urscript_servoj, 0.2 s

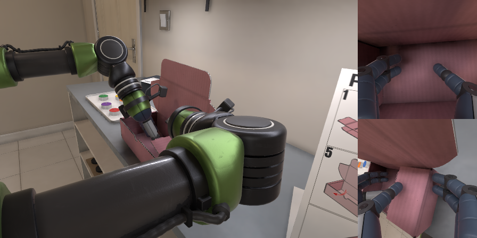R joints 2 -2 89 79 -80 54, 535 -50 76, 49 56 -67, 28 -82 -49, 49, tips 0 -34 146, 12 33 146, -12 33 147. L joints -8 -1 95 38 -77 73, 533 95 23, 43 -1 -90, -21 -97 -9, 53, tips 0 36 145, 12 -34 146, -12 -35 147. Torso joints 747. Base. Camera 277 -332 313, 56 71 -42, 80 -60 5
servoj([0.0366, -0.0296, 1.5534, 1.3789, -1.4050, 0.9489]) # right
rq_move(156) # right
set_thumb([0.000, -0.034, 0.146]) # right
set_index([0.012, 0.033, 0.146]) # right
set_middle([-0.012, 0.033, 0.147]) # right
servoj([-0.1457, -0.0118, 1.6553, 0.6634, -1.3439, 1.2734]) # left
rq_move(148) # left
set_thumb([0.000, 0.036, 0.145]) # left
set_index([0.012, -0.034, 0.146]) # left
set_middle([-0.012, -0.035, 0.147]) # left
set_torso([0.747])
set_base([0.000, 0.000, 0.0000])

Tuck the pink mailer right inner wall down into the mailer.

servoj([0.0331, -0.0264, 1.5281, 1.3896, -1.3999, 0.9117]) # right
rq_move(155) # right
set_thumb([0.000, -0.033, 0.146]) # right
set_index([0.012, 0.032, 0.146]) # right
servoj([-0.1587, -0.0097, 1.6298, 0.6351, -1.3297, 1.2761]) # left
rq_move(134) # left
set_thumb([0.000, 0.042, 0.147]) # left
set_index([0.012, -0.035, 0.146]) # left
set_middle([-0.012, -0.034, 0.147]) # left
set_torso([0.746])
set_base([0.000, 0.000, -0.0001])
